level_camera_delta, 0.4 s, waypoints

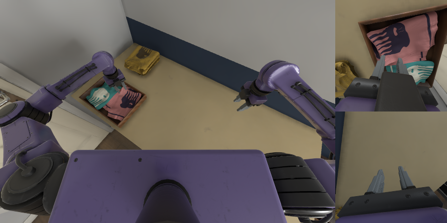R 353 488 256, 0 100 0, 6 0 -100, 41. L -285 572 409, 0 100 0, -81 0 -59, 34. Base. Head 0 66. Camera 1486, 0 91 41, 100 0 0

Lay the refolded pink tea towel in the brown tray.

R500500500 L456489447500560500500 B500500500
